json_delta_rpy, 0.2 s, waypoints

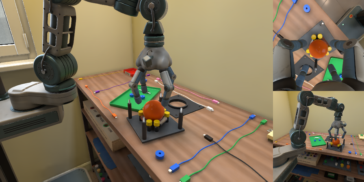R 413 -398 122, 0 0 -100, 8 100 0, 95, tips 0 -58 158, 57 0 158, 0 57 158, -58 0 158. Base. Camera 95 -787 345, 50 78 -38, 83 -55 -3

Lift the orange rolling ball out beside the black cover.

{"arm": {"position": {"x": 0.8, "y": 0.5, "z": -27.2}, "thumb": {"thumb_x": 0.0, "thumb_y": -0.7, "thumb_z": -0.3}, "index": {"index_x": 0.6, "index_y": 0.0, "index_z": 0.0}, "middle": {"middle_x": 0.0, "middle_y": 0.9, "middle_z": 0.0}, "ring": {"ring_x": -0.7, "ring_y": 0.0, "ring_z": 0.0}}}
